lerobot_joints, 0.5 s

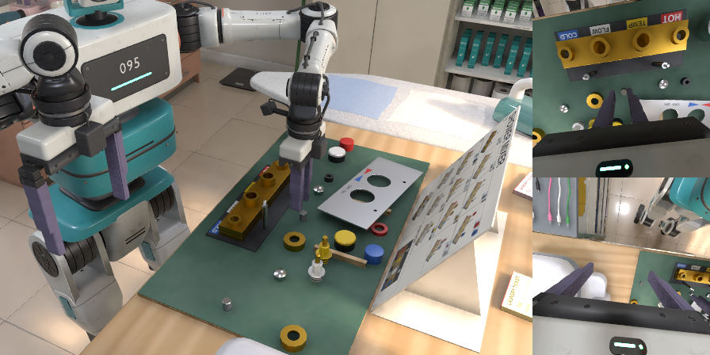R joints 122 60 -92 112 -64 108 -136, 371 -276 269, 0 0 -100, -21 98 0, 128. L joints 93 41 -95 106 91 -86 77, 442 168 66, 0 -1 -100, -21 98 -1, 27. Torso joints 391. Base. Camera 944 -594 762, -50 65 -57, 79 62 0
{"right_j1.pos": 122.3, "right_j2.pos": 59.7, "right_j3.pos": -91.8, "right_j4.pos": 111.5, "right_j5.pos": -64.5, "right_j6.pos": 108.1, "right_j7.pos": -136.4, "right_grip.pos": 100, "left_j1.pos": 92.8, "left_j2.pos": 41.3, "left_j3.pos": -95.4, "left_j4.pos": 106.1, "left_j5.pos": 91.2, "left_j6.pos": -85.8, "left_j7.pos": 76.6, "left_grip.pos": 21, "t1.pos": 390.8, "forward.pos": 0.0, "left.pos": 0.0, "turn_left.pos": 0.0}

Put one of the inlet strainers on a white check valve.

{"right_j1.pos": 122.3, "right_j2.pos": 59.7, "right_j3.pos": -91.8, "right_j4.pos": 111.5, "right_j5.pos": -64.5, "right_j6.pos": 108.1, "right_j7.pos": -136.4, "right_grip.pos": 100, "left_j1.pos": 91.8, "left_j2.pos": 42.0, "left_j3.pos": -95.9, "left_j4.pos": 105.2, "left_j5.pos": 90.1, "left_j6.pos": -84.9, "left_j7.pos": 75.1, "left_grip.pos": 21, "t1.pos": 390.8, "forward.pos": 0.0, "left.pos": 0.0, "turn_left.pos": 0.0}
